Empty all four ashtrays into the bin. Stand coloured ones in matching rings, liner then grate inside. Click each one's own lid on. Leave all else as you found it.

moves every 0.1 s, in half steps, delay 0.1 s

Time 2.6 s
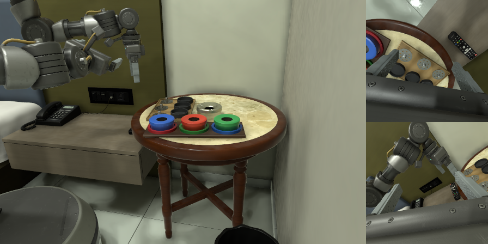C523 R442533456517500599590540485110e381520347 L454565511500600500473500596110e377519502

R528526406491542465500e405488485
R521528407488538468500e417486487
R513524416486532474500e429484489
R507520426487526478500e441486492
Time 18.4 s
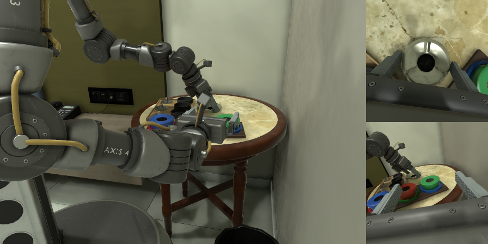C523 R522570423538500592592500462110e450537327 L526593499546587520540500408098e427532507

L500500500500500500490
L500492500500500500490
L500478500
L499454497
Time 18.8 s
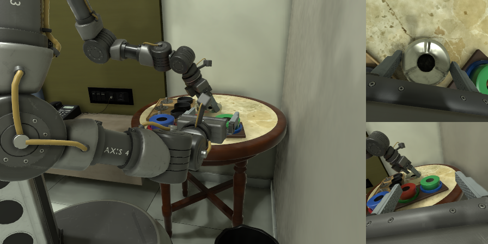C523 R522570423538500592592500462110e450537327 L526591499546587520540500408098e426532507

L502428490500504500500
L507416470500508500500e505514465
L512420442500514500500
L516434415500518500500
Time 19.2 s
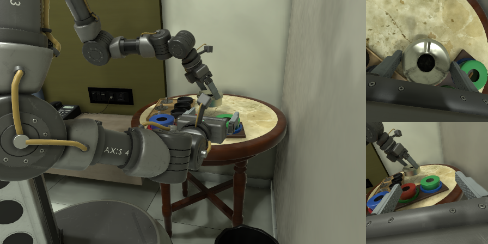C523 R522570423538500592592500462110e450537327 L527575493547587517535500406098e427535501

L520450400502522501500
L523466394500524500500
L524478392500526500500
R502500505 L522484392498526499500
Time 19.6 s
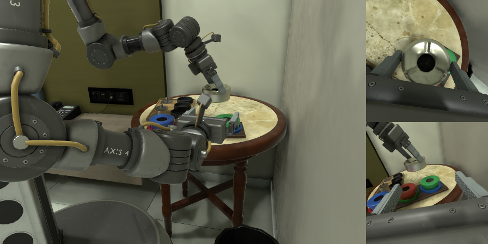C523 R522570423538500592592500462110e450537327 L532567471549587510519500402098e435535492

R506500516 L520488400500524500500
R515500535 L515492417499520502500
R525500557 L511494441500514500500
R532500575 L506496466498508499500
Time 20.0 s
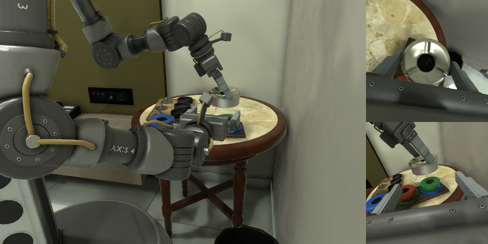C523 R525570430538500592592500462110e454539332 L535565454550587503504501400098e442535486

R533500584
R532500582499500502500
R529500572
R526500560
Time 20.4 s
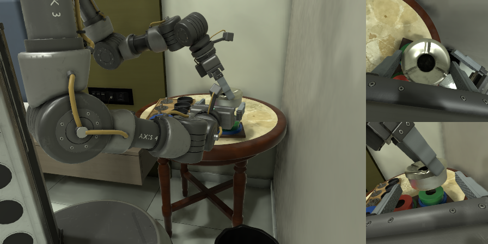C523 R532570447538500592592500462110e462541345 L535565452550587501503500400098e442534485

R518500547500500500500
R513500534
R509500524
R505500513
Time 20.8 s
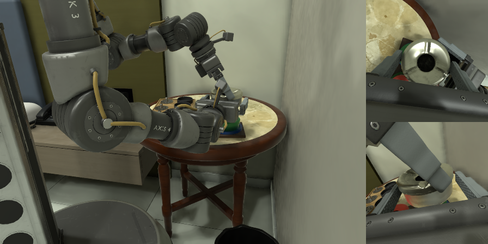C523 R535570455538500592592500462110e466541352 L535565452550587501503500400098e442534485

hold
hold
R500500500500500500460
R500500500500500500460
R500500500500500500460
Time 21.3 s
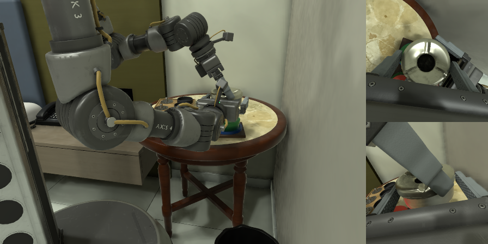C523 R535570455538500592592500462108e467541353 L535565452550587501503500400098e442535485

R500500500500500500460
R501500498500500500490
R501500498500500500490
R500500500500500500490
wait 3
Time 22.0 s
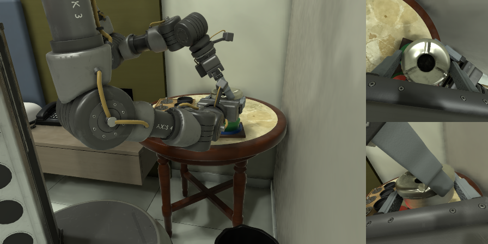C523 R535570455538500593593500462091e467541353 L535565452550587501503500400098e442534485

hold
L500496500
L500492500
L500484500
L499476497
L498468499
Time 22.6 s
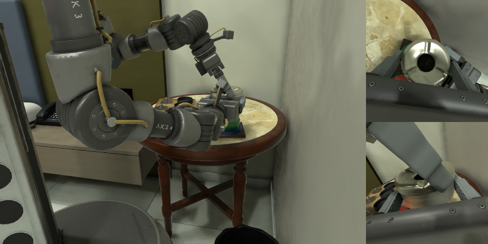C523 R535570455538500593593500462091e467541353 L535562452550587501503500400098e442535483

R499498497 L500466500
R502500486498502504500 L506476507502498501500
R505502469497502507500 L512490512
R508506442494504513500 L525496527500494500500
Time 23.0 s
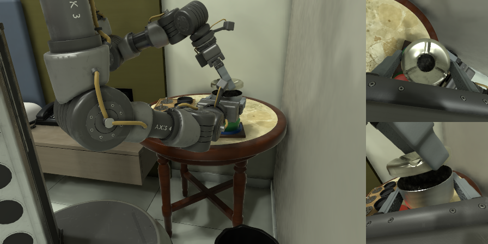C523 R536570452539502592592502461091e465541351 L537557453550587502504501400098e443535478

R511510420495506517500 L536500538500492500500
R512520405493508521500 L544510548500490500500
R513530396491510525500 L552522556500488500500e528482534
R513544401491510525500 L552534556500488500500
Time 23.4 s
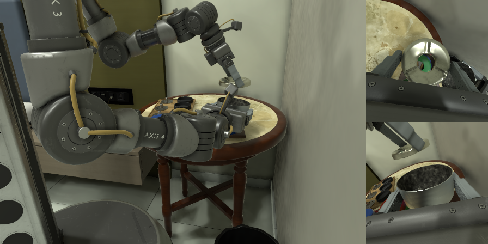C523 R538573436542512590589512457091e462541342 L544559461549587505510500400098e448533481

R513556407491512525500 L548544554501488498500
R511568415492512523500 L545552551501490498500
R510582423491512525500 L545556551500490500500
R509590440493512525500 L543556547500490500500
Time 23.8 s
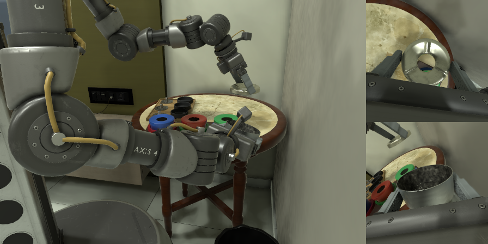C523 R540588415546526585581526448091e460539331 L556570473549587509519500402098e456527490

R507600449493514525500 L542556545500490500500
R504604460491514525500 L537552540499492497500
R502606470491514525500 L529542533501494498500
R503602484492514523500 L520528524500496500500
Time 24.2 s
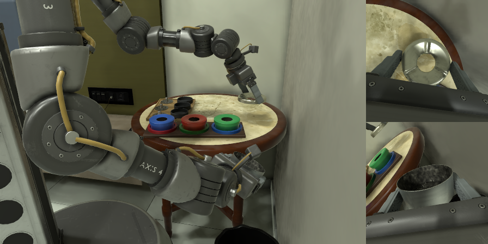C523 R542610406548539578570537439091e466539334 L563581482548587513525500403098e462522493

R502592490493514521500 L513518515500496500500
R500570496495510515500
R499546497495506511500
R499522497
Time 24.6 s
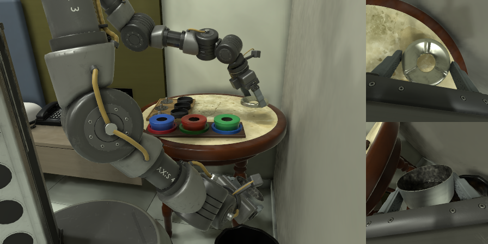C523 R542625405549547573561542432091e474540341 L565583484548587513526500404098e464521492

R498506499499502502500
L500500500
hold
L500500500
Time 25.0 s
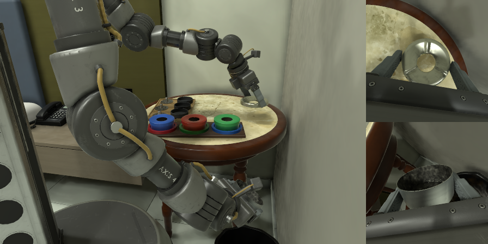C523 R542626405549548572560542432091e474540342 L565583484548587513526500404098e465521492

hold
hold
R500500500512510518500 L500512500
R502500501525524537500 L500528500
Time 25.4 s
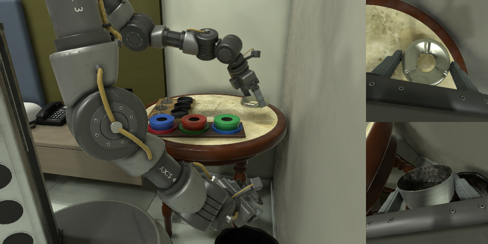C523 R542626405549548573556547431091e474540342 L565584484548587513526500404098e465521492

R502498501540540559500 L500542500
R500498500552552575500 L498548499e508500482
R498500499557556584500 L500546500e509498480
R500500500559556585500 L499542497
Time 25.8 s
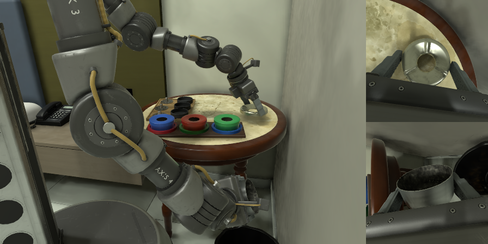C523 R542626405549548572499583445091e473541347 L565594484548587513526500404098e467520489

R500500500559556585500 L500532500
R500500500559556585500 L500526500
R500498500558558587500 L500518500
R499498502557556584500 L500510500500500500512
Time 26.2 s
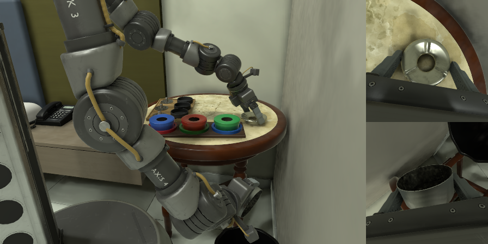C523 R542626405549548573433574496091e474541352 L565599484548587513526500404098e469519486

R499500502549548572500 L500504500
R499500502537536554500
R500500500521520531500
R501500498508508512500
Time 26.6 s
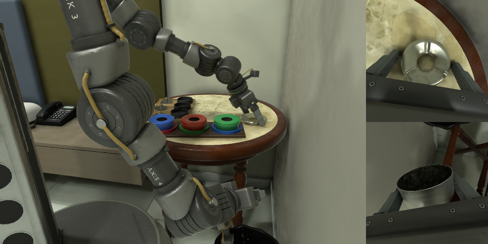C523 R542626405549548573414538533091e475540355 L565600484548587513526500403110e470518486

hold
R500500500498498495500
R500498500486486478500 L499494502
R500498500472474459500 L499484502
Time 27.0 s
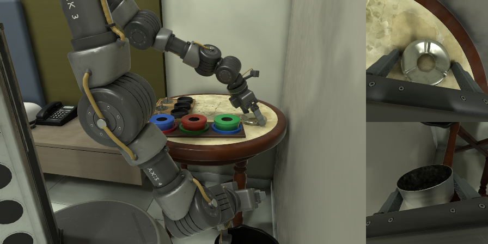C523 R542626405549548573415544529091e475540355 L565600484548587513526500403110e469519486

R500500500459460440500 L497470501
R498500499450450425500 L498458499
R501500498446446419500 L499446497500502500500
R500498500445444417500 L501434498
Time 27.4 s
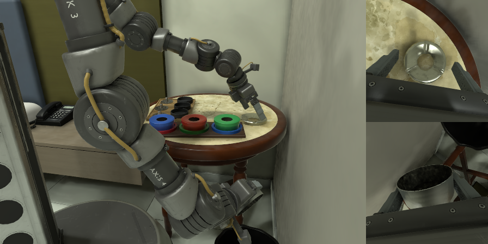C523 R542626405549548573446582483091e474541351 L565591484548587513526500403110e466520490

R500486500447446417500 L496428498e483508514
R499468502452450420500 L495426496500502500500e483510508
R500440504458450418500 L491428491
R499416506460448412500 L489426486500504500500
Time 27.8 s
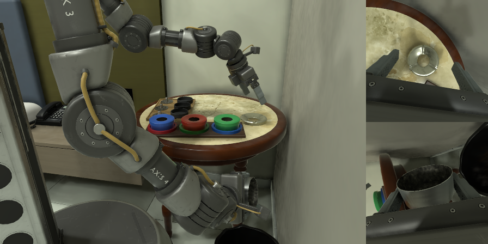C523 R542620405549545575512581443091e468541344 L564576483548587513525500403110e462522493

R498400514463450410500e453496453 L483430479499504502500
R496394524467454411500 L477436472499506502500
R495390535471458413500 L468446464500508500500
R494394543475464417500 L460458458500508500500
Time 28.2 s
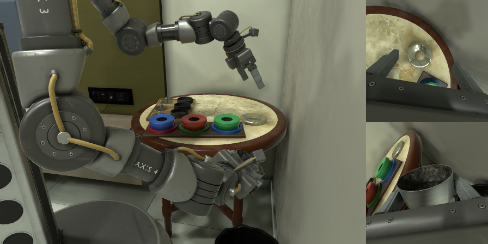C523 R541598410548533581573537442091e460540334 L559562477549587510520500402110e459525490

R492404558485472434500 L454470451500510500500
R492412568496480450500 L451478448500510500500
R491424579506486467500 L450486445500510500500
R489436589513490481500 L450490445499510502500
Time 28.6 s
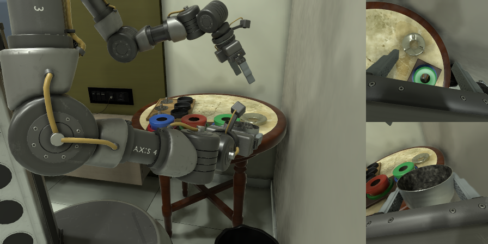C523 R539580424545520587589502454091e459540334 L549557467550586507513500401110e452530484

R487450599516492488500 L450494445499512502500
R486462601517492492500 L453498449500512500500
R487474599516492494500 L458500455500510500500
R488484591514494493500 L467500466500506500500
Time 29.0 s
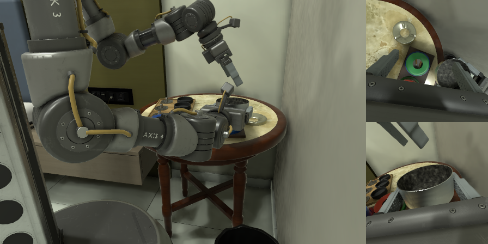C523 R537571445540506591592500460091e462541347 L539556456550587503505500400110e445534478

R490492568511496496500 L478500475500504500500
R494496543505496498500 L485502485500504500500
R497498521503498499500 L492500492
R499500506 L497500497
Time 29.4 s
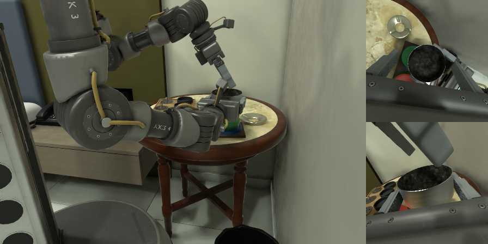C523 R535570455538500592592500462091e465541354 L535556452550587502503500400110e443535477

hold
hold
L500512500
L500524500
L500534500
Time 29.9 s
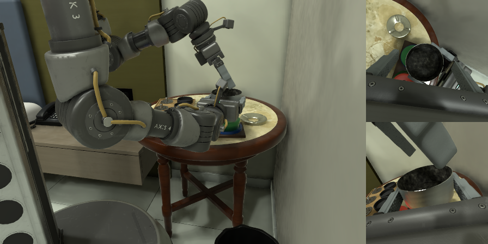C523 R535570455538500592592500462091e465541354 L535558452550587502503500400110e443535479

L500538500
L500536500
L500530500e496498518
L498520499e494500508
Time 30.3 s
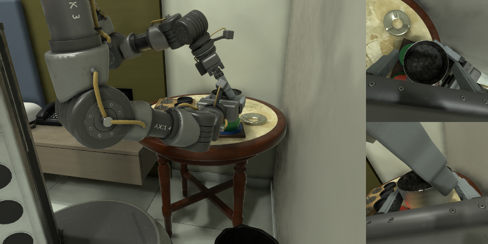C523 R535570455538500592592500462091e465541354 L535565452550587502503500400110e443534486

L498512499e498500505
L500506500500500500500e500498504
Le502498501
hold
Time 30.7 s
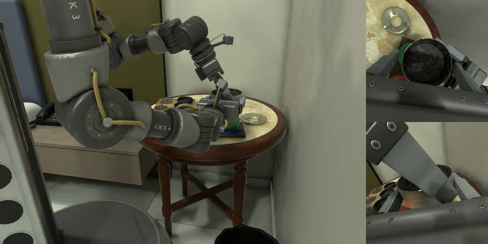C523 R535570455538500592592500462091e465541354 L535568452550587501503500400110e442534487

L498500499500500500460
L498500499500500500460
L500500500500500500460
L502498501500500500460
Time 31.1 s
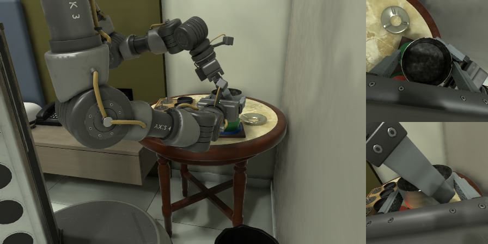C523 R535570455538500592592500462091e465541354 L535568452550587501503500400091e442534487

L500498500500500500490
L500500500500500500490
R498500499500500500519 L500500500500500500490
hold
hold
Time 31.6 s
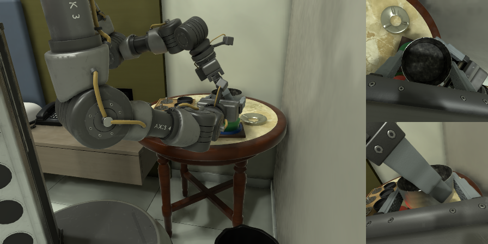C523 R535570455538500592592500462091e465541354 L535568452549587501503500400090e442534486

hold
R499500497
R496500489
R492500474
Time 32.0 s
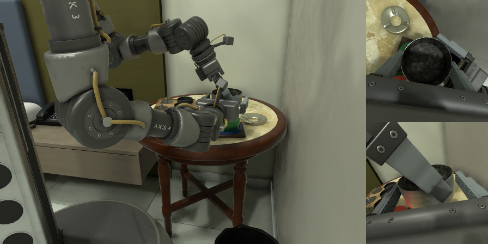C523 R535570455538500592592500462110e465541354 L535568452549587501503500400090e442534487

R480500452
R472500431 L499498502
R465498417 L497502512500498500500
R462498409e451490432 L494506528500494500500
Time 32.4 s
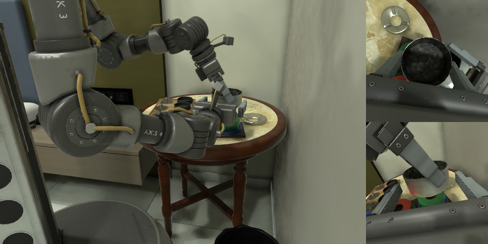C523 R531570444538500592592500462110e458541343 L535568452549587501503500400090e442534487

R463500411 L489512554500486500500
R467500422 L484516576500482500500
R477500444 L481522592500478500500
R486500463 L479524602500476500500
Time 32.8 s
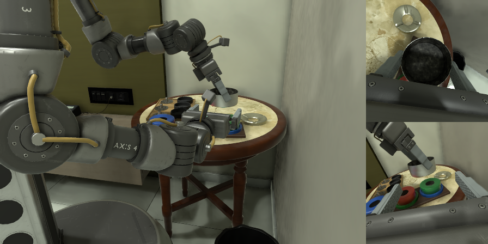C523 R523570426538501592592500462110e450538330 L533571465549587506513500401090e436534494

R494498484 L480522605500476500500
L479522602500476500500
L479522598502476501500e468494538
L481520588503478499500e473494532
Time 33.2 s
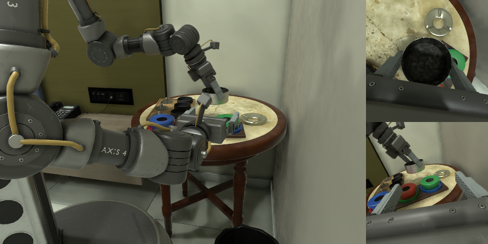C523 R522569423538500592592500462110e449537329 L528576486547587515531499405090e429534502

L487514564501484498500e481496522
L491508540500490500500
L496504520
hold
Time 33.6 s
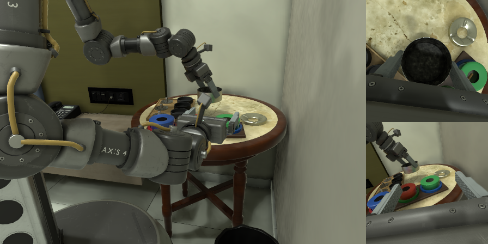C523 R522569423538500592592500462110e449537329 L526578498546587520540500408090e426533505

hold
hold
L500512500
L500526500
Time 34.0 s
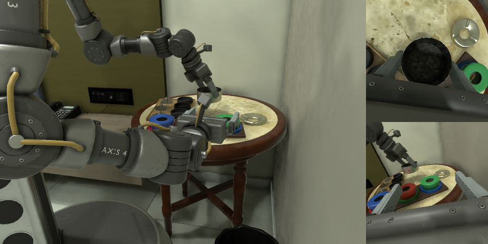C523 R522569423538500592592500462110e449537329 L526579499545587520540500408090e426533506

L498542499
L499548497
L500546500
L500540500
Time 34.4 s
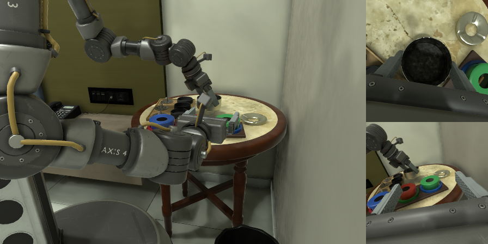C523 R522569423538500592592500462110e449537329 L526589499545587520540500408090e427531509

L498532499
L498526499
L500518500
L501510498500500500513
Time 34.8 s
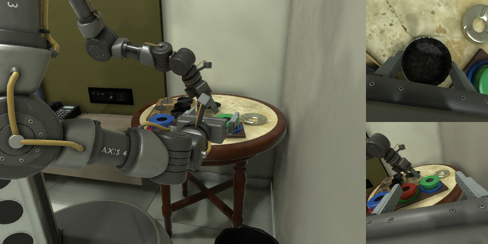C523 R522569423538500592592500462110e449537329 L526595499545587520540500408090e428531509

L500504500
hold
hold
L500498500
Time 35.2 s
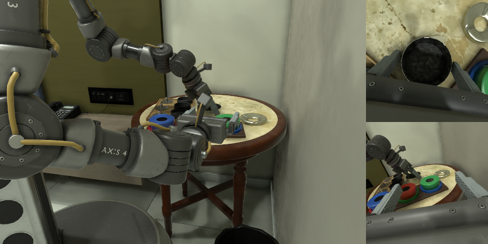C523 R522569423538500592592500462110e449537329 L526595499545587520540500408103e428531509

L500486500
L500468500
L499442497500502500500e489504495
L495424487500504500496e485510485
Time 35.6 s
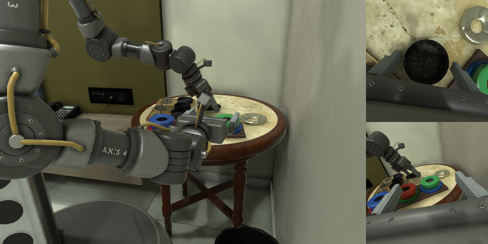C523 R522570423538500592592500462110e449537329 L526589498545587520540500408103e427531509

L480436456500510500500e480512480
L465462421500516500500e476510485
L456490402500520500500e479504497
L456504402500522500500e489498510
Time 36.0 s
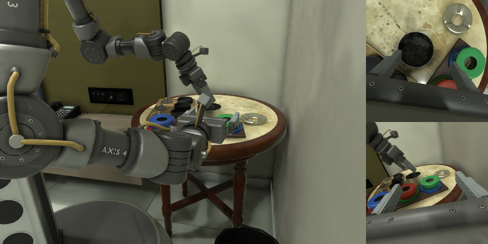C523 R522569423538500592592500462110e449537329 L519580484547587515530500405099e423533507

L459512405500520500500e499494517
L463512416500518500500
L470510434500514500500
L479506458500510500500
